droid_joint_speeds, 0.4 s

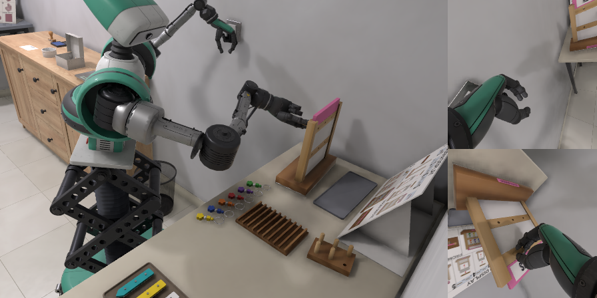R joints 83 25 -79 98 11 -84 -38, 646 -93 231, 74 -67 -5, 53 62 -58, 2, tips 14 37 124, 24 55 125, 6 53 125, -10 43 56, -22 42 51. L joints 27 74 22 112 79 -95 14, 445 424 331, 6 -2 -100, -100 5 -6, 21, tips 15 -29 124, 24 -65 125, 7 -65 125, -10 -40 66, -22 -39 59. Torso joints 229. Base. Camera 192 -1067 738, 16 84 -52, 99 -14 6

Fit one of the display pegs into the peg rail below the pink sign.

[0.00, 0.02, 0.01, -0.03, 0.01, 0.05, -0.02, 1.00, 0.000, 0.000, 0.000, 0.000, 0.000, 0.000, 0.000, 0.000, 0.000, 0.000, 0.000, 0.000, 0.000, 0.000, 0.000, 0.00, 0.00, 0.00, 0.00, 0.00, 0.00, 0.00, 0.78, 0.000, 0.000, 0.000, 0.000, 0.000, 0.000, 0.000, 0.000, 0.000, 0.000, 0.000, 0.000, 0.000, 0.000, 0.000, 0.000, 0.000, 0.000, 0.000]
